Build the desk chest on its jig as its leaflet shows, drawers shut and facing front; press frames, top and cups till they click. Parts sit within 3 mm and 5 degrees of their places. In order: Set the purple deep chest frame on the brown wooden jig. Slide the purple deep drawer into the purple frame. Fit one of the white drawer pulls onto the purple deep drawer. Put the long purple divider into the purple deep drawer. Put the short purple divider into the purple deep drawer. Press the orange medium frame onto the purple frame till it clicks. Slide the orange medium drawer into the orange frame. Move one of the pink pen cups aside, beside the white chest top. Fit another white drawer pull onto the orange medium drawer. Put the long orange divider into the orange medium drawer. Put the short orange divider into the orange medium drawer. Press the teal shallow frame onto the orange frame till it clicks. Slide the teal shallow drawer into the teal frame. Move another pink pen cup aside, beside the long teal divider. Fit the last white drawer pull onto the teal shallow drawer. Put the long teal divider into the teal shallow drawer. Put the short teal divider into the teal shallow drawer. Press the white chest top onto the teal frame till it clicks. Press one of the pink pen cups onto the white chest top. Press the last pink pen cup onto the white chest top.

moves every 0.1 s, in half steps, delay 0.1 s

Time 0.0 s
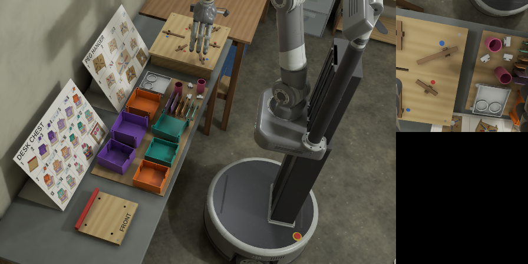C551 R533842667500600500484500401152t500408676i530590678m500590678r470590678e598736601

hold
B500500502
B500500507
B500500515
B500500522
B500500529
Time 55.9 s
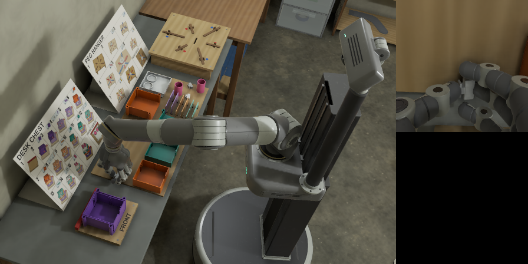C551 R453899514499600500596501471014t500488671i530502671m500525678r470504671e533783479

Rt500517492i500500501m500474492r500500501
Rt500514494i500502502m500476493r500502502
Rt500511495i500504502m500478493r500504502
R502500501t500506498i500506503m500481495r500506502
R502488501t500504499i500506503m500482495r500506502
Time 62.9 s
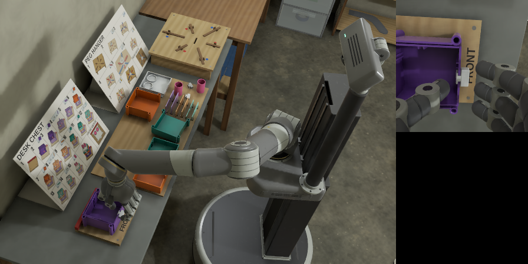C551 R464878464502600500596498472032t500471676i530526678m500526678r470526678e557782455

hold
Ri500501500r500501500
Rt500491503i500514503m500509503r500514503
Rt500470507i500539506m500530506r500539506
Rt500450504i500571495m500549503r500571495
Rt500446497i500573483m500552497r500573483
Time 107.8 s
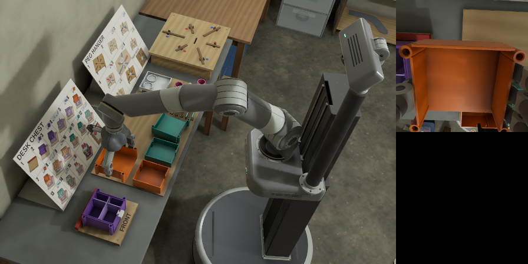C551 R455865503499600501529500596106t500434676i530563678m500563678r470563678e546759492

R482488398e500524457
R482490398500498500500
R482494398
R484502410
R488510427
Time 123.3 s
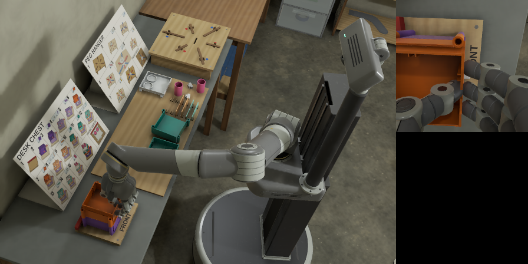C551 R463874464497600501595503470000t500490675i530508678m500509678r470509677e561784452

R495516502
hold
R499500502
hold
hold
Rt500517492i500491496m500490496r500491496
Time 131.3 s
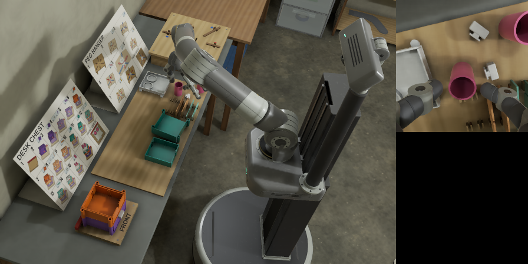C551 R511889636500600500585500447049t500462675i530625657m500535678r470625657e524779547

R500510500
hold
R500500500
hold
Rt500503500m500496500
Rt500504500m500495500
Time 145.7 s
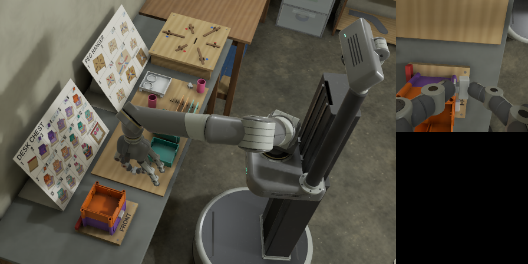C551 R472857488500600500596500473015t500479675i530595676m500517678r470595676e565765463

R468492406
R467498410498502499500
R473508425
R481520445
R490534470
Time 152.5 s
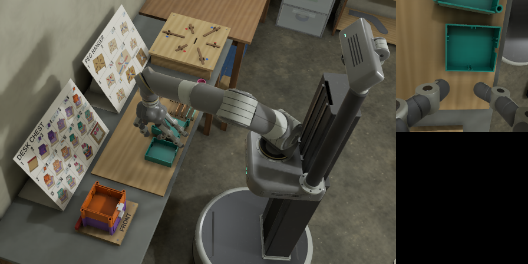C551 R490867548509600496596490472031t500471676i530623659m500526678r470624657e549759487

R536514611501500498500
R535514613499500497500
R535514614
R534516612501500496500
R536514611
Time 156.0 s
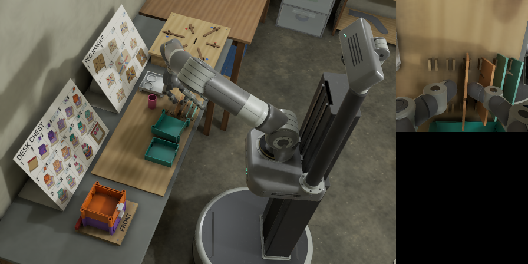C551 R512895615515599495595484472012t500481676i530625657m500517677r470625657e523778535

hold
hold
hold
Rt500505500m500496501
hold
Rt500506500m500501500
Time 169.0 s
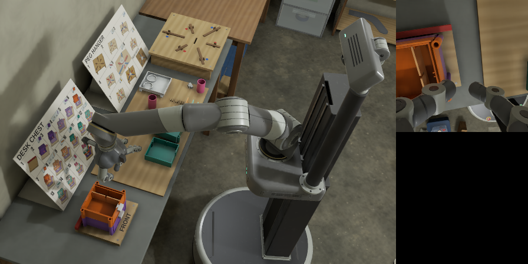C551 R459859496506599509552490585016t500480675i530622659m500519678r470623658e549762483

R556512610503534497500i500504497
R557514608501534496500
R555516607501536498500i500502498
R554516609503536499500i500501499
R555516607503534499500
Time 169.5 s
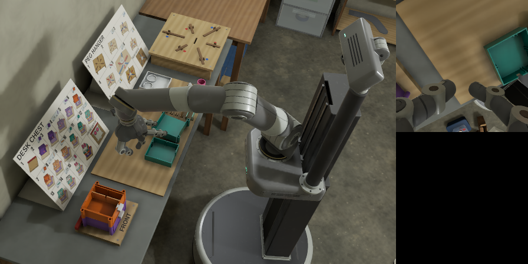C551 R474864526510599507578488562016t500480675i530625657m500519678r470625657e553755490

R554516609503534499500
R556516610501536496500
R556516610501536496500
R555516607503534499500
R555516607503534499500
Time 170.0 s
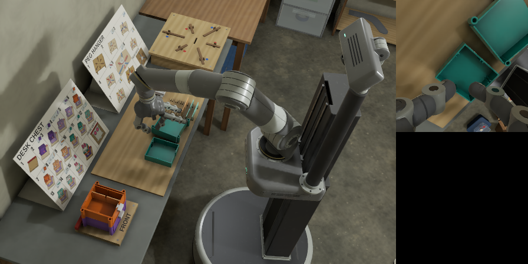C551 R490868556513599504594487532016t500480675i530625657m500519678r470625657e549753499

R555516607501536498500
R554516609501536498500
R556516610501534498500
R557516608503534499500
R555518607503534499500
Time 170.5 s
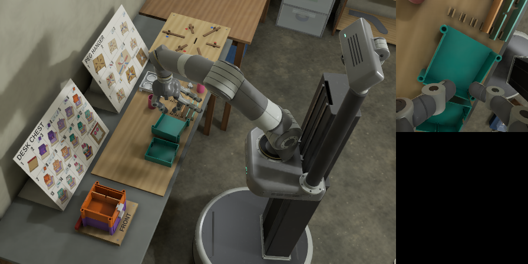C551 R506873587515599499599485498016t500480675i530625657m500519678r470625657e540757513

R552520604501534498500
R547524594501530498500
R539528575502524501500
R525532546502516501500
R510534523
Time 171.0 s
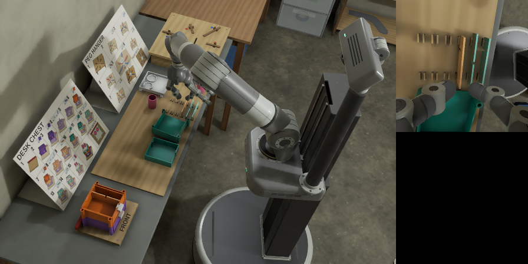C551 R517880609515599495595484473016t500480675i530625657m500519678r470625657e531765529

R503536508
R502532501
R501520498
hold
hold
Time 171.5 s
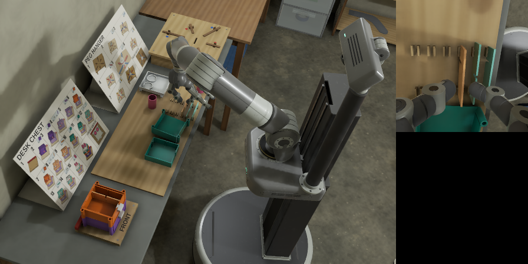C551 R518887610515599495595484473016t500480675i530625657m500519678r470625657e529769531

R500498500500502500500
hold
hold
R503508499t500502500m500497500
R507516498t500506498i500498502m500489496r500499501
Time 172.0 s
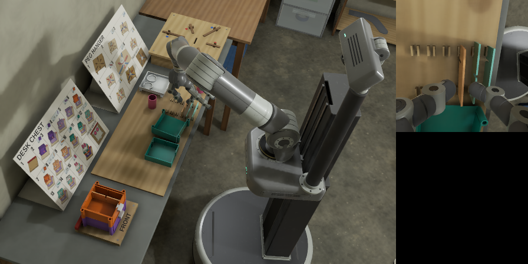C551 R518888610515599495595484472016t500480675i530625657m500519678r470625657e528769531

R504522500t500501500i500501500m500498500r500500499
R500526500t500509497i500497503m500487495r500498501
R497522501t500499501i500500499m500504502r500502498
R497516501r500503497
R497514501t500496502i500503497m500508503r500503497
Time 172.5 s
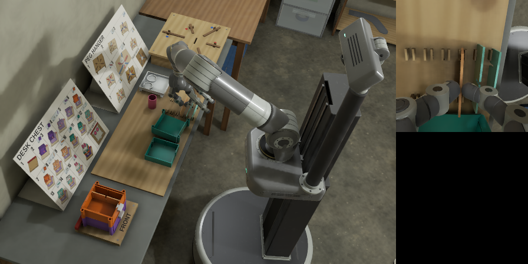C551 R518893610515599495595484472007t500484675i530621660m500514677r470621661e526772532

R497514501i500503497m500503501r500505496
Ri500503497r500505496
Ri500503497
Ri500503497
Ri500503497
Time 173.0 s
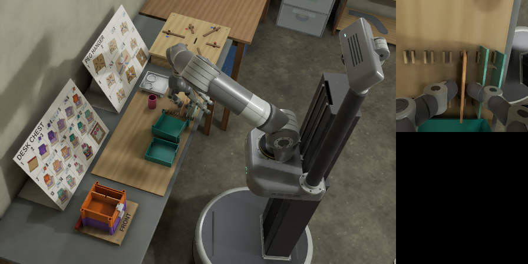C551 R518895610515599495595484472011t500482676i530619662m500516678r470624657e525773533

Rt500504500i500506495m500496500
Rt500505500m500495500
Rt500505500m500495500
Rt500505500i500503497m500495500
Rt500505500m500495500
Rt500505497i500501499m500491496r500499500
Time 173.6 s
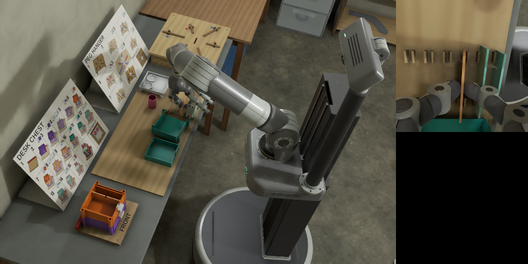C551 R518895610515599495595484472001t500487676i530623659m500511678r470625657e525773533

Rt500518491i500499501m500472484r500496503
Rt500529482i500496504m500456469r500493506
Rt500532480i500492506m500453465r500492506
Rt500532480i500491507m500453465r500492506
Rt500531481i500492506r500492506
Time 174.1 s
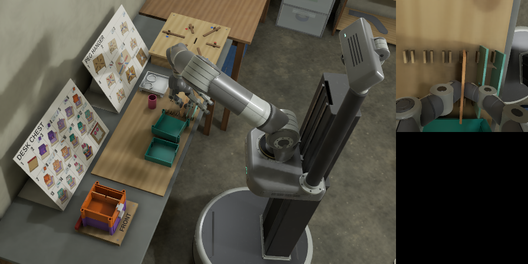C551 R518895610515599495595484472000t500490674i530616664m500509677r470616664e525773533

Ri500492505r500492505
Ri500494504r500492505
R500498500i500495503r500492505
R500488500i500494503r500492505
R498472499i500496502r500492504
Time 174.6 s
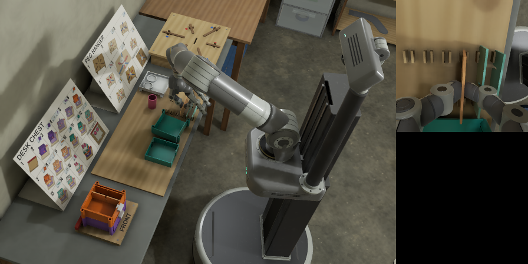C551 R518895610515599495595484472000t500490674i530606671m500509677r470605671e526772532

R494456489i500496502r500492504
R490446477i500495502r500494503
R478444453
R469448432i500496502
R461456418500500500500i500496502
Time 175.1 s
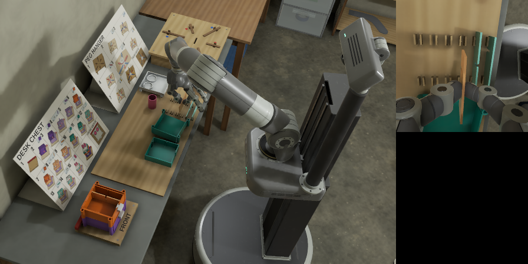C551 R514882603514599496595485472000t500490674i530598675m500509677r470595676e532764522

R459466413
R458474410
R456480410500500500500
R456482410
R457482408
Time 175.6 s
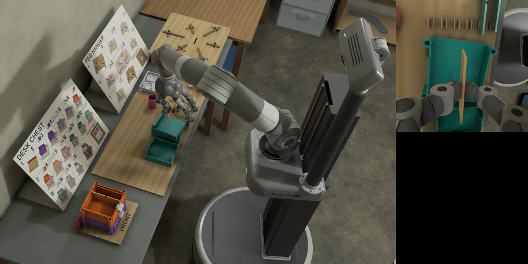C551 R502873578514599497595486472000t500490674i530595677m500509677r470595676e540760503

R456482410
R456482410
R457482408
R455482407499498502500
R456482410
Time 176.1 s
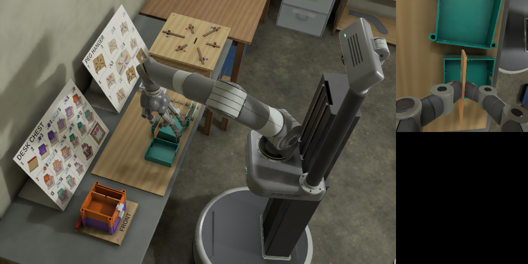C551 R490868552514599497595486472000t500490674i530594677m500509677r470595676e546760490

R456482410
R456484410
R456484410
R456482410499500502500
R456482410
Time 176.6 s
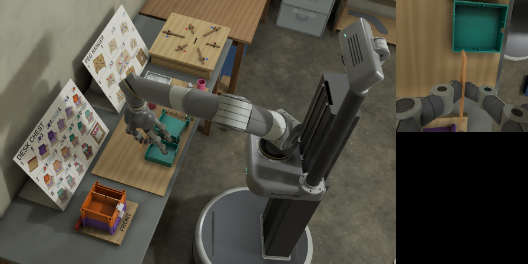C551 R477863526513599497595487472000t500490674i530594677m500509677r470595676e549763480

R457482408
R457482408499500502500
R456482410
R456482410
R456482410
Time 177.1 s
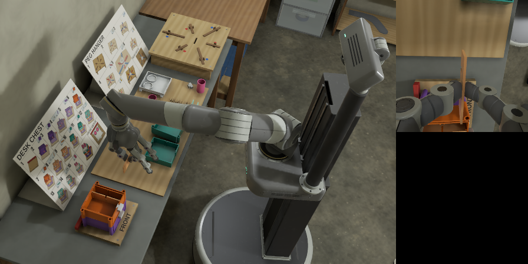C551 R465858501512599498595488472000t500490674i530594677m500509677r470595676e548770473

R456484410499500502500
R456484410
R457488412
R461498423
R468508438
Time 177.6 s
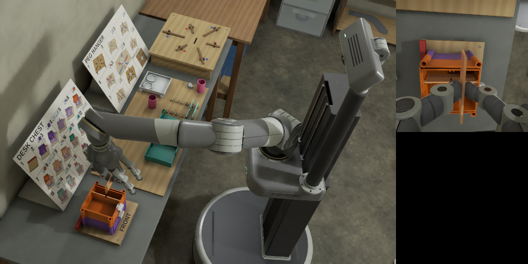C551 R453854475512599498595488472000t500490674i530594677m500509677r470595676e542779470

R480520462
R491530486
R498534499499500504500
R501532503
R500520500
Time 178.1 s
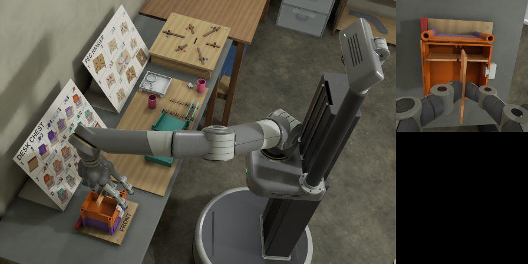C551 R449861468511599497595489472000t500490674i530594677m500509677r470595676e540784468

hold
hold
R501498503
hold
R499504502499500502500
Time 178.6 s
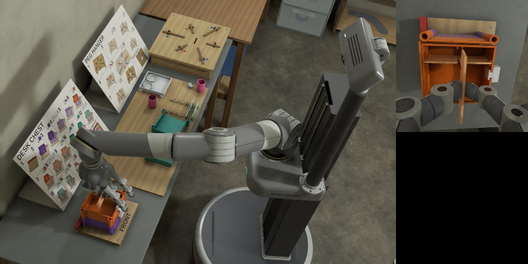C551 R449863468510599497595490472000t500490674i530594677m500509677r470595676e540785468

R499510502
R499510502499500504500
R499510502
R502510501501500503500
R500512500
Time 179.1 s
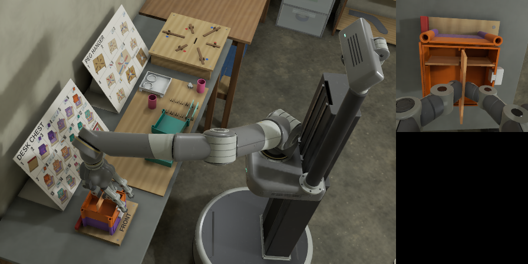C551 R449865469508600497596492472000t500490674i530594677m500509677r470595676e542785467

R500510500
R499510502
R500510500
R500510500
R500510500
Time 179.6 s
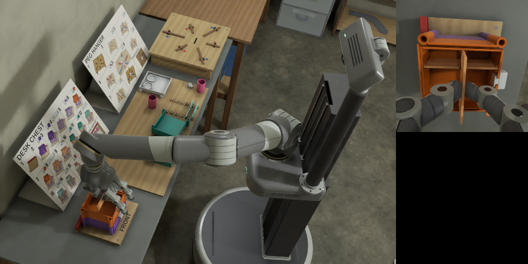C551 R449868469507600497596492472000t500490674i530594677m500509677r470595676e541786466

R500508500t500530482m500452464
R500508500
R500510500
R500510500
R500510500
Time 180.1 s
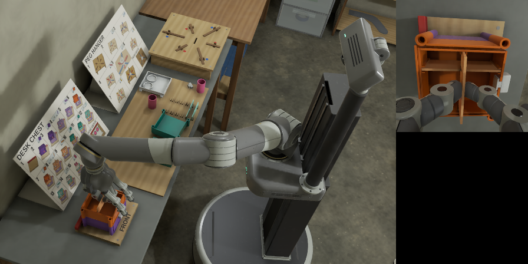C551 R449871469507600497596492472000t500490674i530594677m500509677r470595676e541787466

R502510501
R501510503
R499510502
R499510502
R501510503
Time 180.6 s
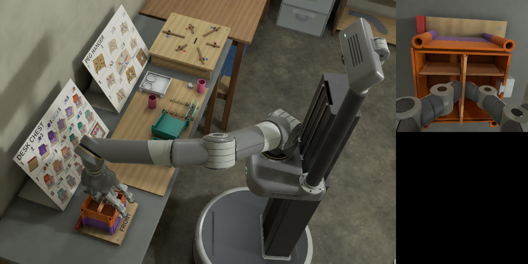C551 R449874469507600497596492472000t500490674i530594677m500509677r470595676e541788465

R501510503
R501510503
R499508502
hold
R500500500
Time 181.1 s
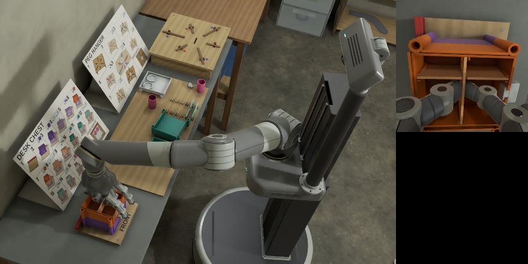C551 R449876469507600497596492472000t500490674i530594677m500509677r470595676e540789465

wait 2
R500498500t500519490m500468481
Rt500503499m500494498
R500496500t500499500m500501500
R500492500t500498500m500502500
R500478500t500497499m500502499
R502462501t500494500i500506497m500505500r500505497
R503450503t500482501i500517491m500516500r500517491
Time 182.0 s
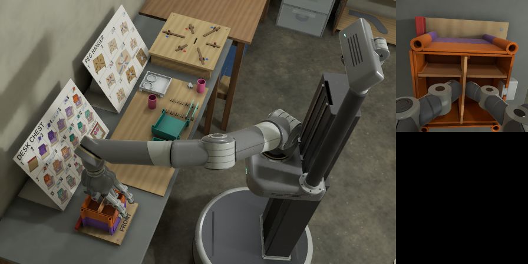C551 R449873469507600497596492472003t500487675i530595677m500513677r470595676e541787466

R503446508500494500500t500476501i500523486m500522500r500520489
R510448523500482500500t500472501i500520486m500526500r500518488
R519456540500470500500t500472500i500513490m500527500r500511491
R531470559500454500500t500471500i500508494m500527500r500505496
R538484573500442500500t500471500i500505496m500527500r500506495
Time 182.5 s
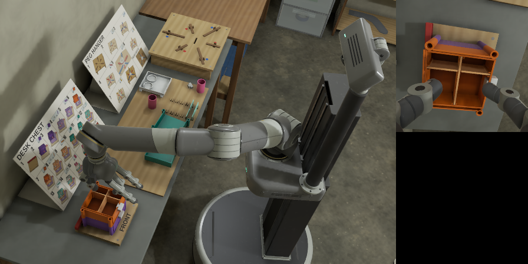C551 R452859476507600498599493490069t500454676i530621660m500546678r470615665e546775470

R543496581500436500500t500475500m500527500r500504496
R545504588501432503500t500471500m500527500r500505496
R545510588501432503500t500473499m500523500
R546512587502432501500t500482499r500504497
R545512588502432501500t500491499r500505496
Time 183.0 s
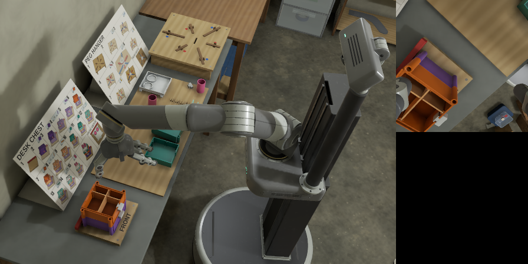C551 R464860499505600502585495552152t500412677i530624657m500588678r470620661e554759481

R546512587500432500500t500498500m500501500r500504496
R545512588500432500500
R543512588499434502500r500503497
R544512586497434501500r500503497
R546512587498432499500
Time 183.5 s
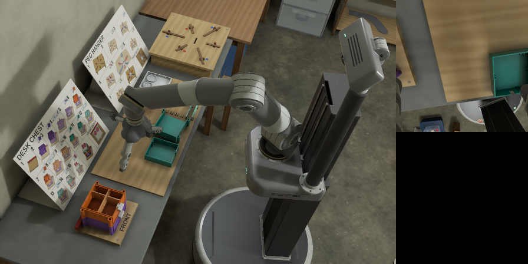C551 R476864524501600503535497594152t500407676i530624657m500591678r470621660e559747499

R545512588500432500500
R545512588500432500500
R545512588500432500500r500503497
R545512588498434499500
R545512588498434499500
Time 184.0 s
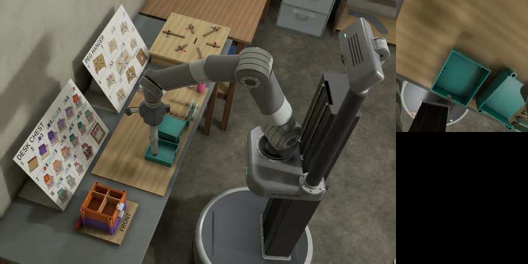C551 R489867549499600502469498595152t500407676i530624657m500591678r470620661e563741515

R545512588498432499500r500503497
R543514588498432499500
R542518585500434500500r500503497
R539522577500440500500r500503497
R533526564501452498500r500503497
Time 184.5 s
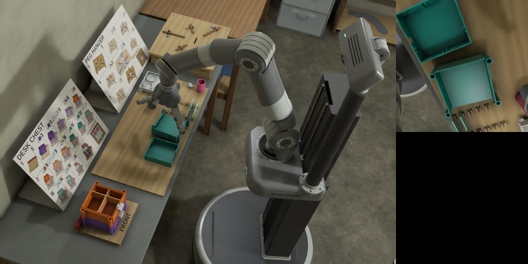C551 R501872573499600500417500556152t500407676i530624657m500591678r470617663e564740529

R521532540501468498500
R510536519500484500500r500505496
R503536508e473514502
R502532501e475514497
R499520497r500505496e487508499
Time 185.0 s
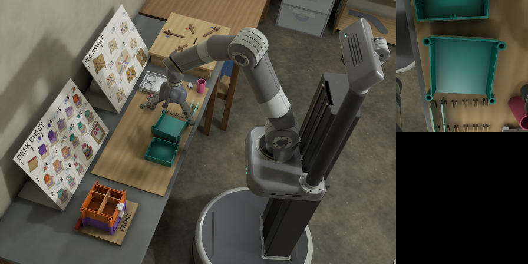C551 R505881581500600499407500538152t500407676i530624657m500591678r470620662e557744533

R500506500r500504496
hold
Rr500504496
hold
Ri500496504r500501500
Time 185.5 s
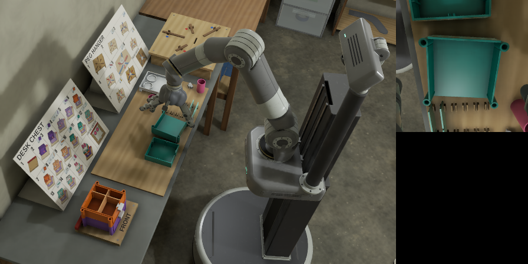C551 R505883581500600500407500538152t500407676i530624657m500591678r470621660e557744533

Ri500485512r500489508
Ri500475517r500482513
Ri500472516r500473515
Ri500480510r500479511
hold
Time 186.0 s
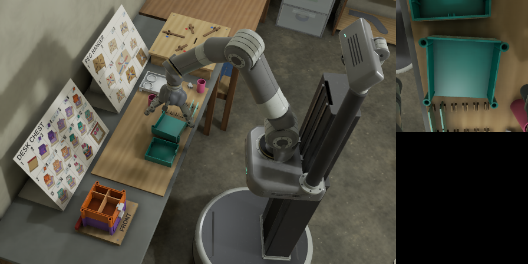C551 R505883581500600500407500538152t500407676i530595676m500591678r470595676e557744533

hold
hold
R500502500t500504499i500495500m500496499r500495500
R500506500t500512499i500487500m500488500r500487500
R501506498i500488500m500489500
R501506498t500509499i500489500m500489500r500489500
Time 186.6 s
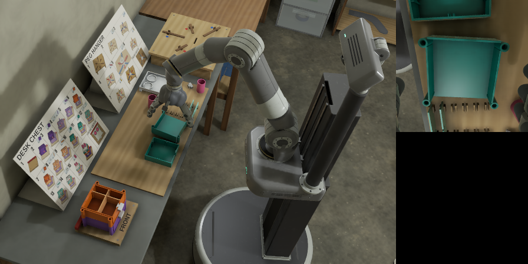C551 R505883581500600500407500538143t500416677i530582678m500582678r470582679e557744533

R500506500t500508500i500496500m500496500r500496500
R500506500i500496500m500496500r500496500
R498506499t500499501i500498500m500499500r500498500
R500506500t500511503i500490501m500491501r500491501
R500506500t500501500i500499500m500501500r500500499
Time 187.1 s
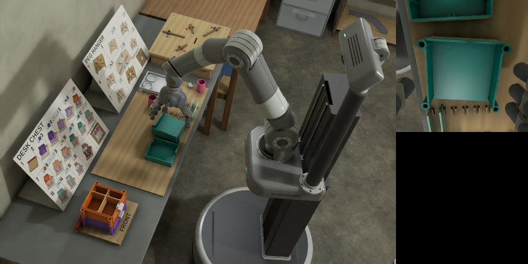C551 R505885580500600500407500538128t500423677i530574678m500574679r470574678e555745534

R500506500t500515501i500493501m500493501r500493501
R500506500503500499500t500497498i500503499m500502499r500502499
R500506500t500505500i500497500m500496500r500496501
R501510498500500500500t500493498i500504499m500503499r500504499
R500518500
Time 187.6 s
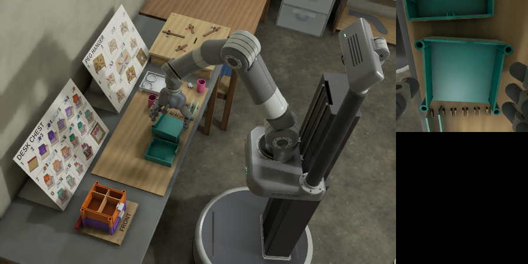C551 R505887580500600501407500538116t500431677i530569678m500569679r470569679e554746533

R499528502
R500536500
R501532498m500501500
R502522501
R500510500
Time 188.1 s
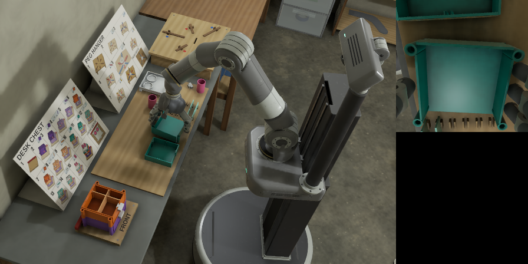C551 R505895580501600500407500538123t500426676i530572678m500572678r470573678e549750536

R500502500
hold
hold
Rt500506500i500495500m500496500r500494500
hold
Ri500494500m500495500r500494500
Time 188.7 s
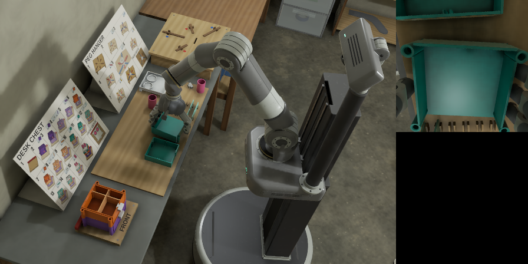C551 R505896580500600500407500538118t500429676i530569678m500570678r470569678e549750536

Ri500494500m500495500r500494500
Ri500494500m500495500r500494500
Rt500502500i500494500m500495500r500494500
Rt500498500i500500501m500495500r500499500
Ri500501500m500495500
Rt500508501i500495501m500497501r500495501
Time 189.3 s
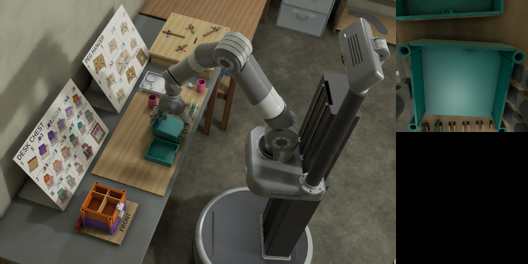C551 R505896580500600500407500538111t500429676i530564678m500563678r470563678e549750536

Rt500526500i500487500m500490500r500487500
Rt500540498i500479500m500483500r500480500
Rt500543496i500477499m500479499r500477499
Rt500544495i500476499m500477499r500475499
hold
Ri500475499
